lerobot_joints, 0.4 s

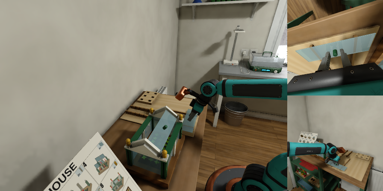R joints 22 -26 131 7 54 -20, 444 -130 41, 37 -4 -93, 10 100 -1, 31. Camera 423 697 620, 31 -83 -47, -94 -33 -4
{"j1.pos": 22.0, "j2.pos": -26.0, "j3.pos": 130.8, "j4.pos": 7.2, "j5.pos": 54.0, "j6.pos": -19.7, "grip.pos": 29}

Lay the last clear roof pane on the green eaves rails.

{"j1.pos": 22.2, "j2.pos": -25.9, "j3.pos": 130.7, "j4.pos": 7.8, "j5.pos": 54.2, "j6.pos": -20.1, "grip.pos": 0}
